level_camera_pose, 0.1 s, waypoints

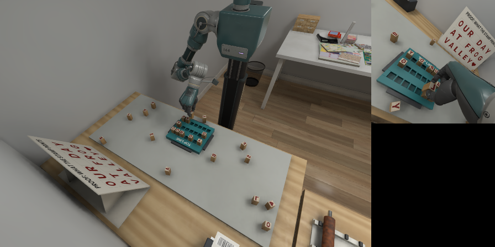R 2 634 650, 0 100 -1, -53 0 -85, 7, tips 15 30 124, 16 60 126, 6 45 63, -10 42 56, -22 42 51. Base. Camera 1572, -3 74 67, 100 4 0
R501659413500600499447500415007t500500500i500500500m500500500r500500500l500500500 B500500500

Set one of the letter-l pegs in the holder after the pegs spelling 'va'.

R501667412501600500447500415000t502512497i501488496r500501500l501499500
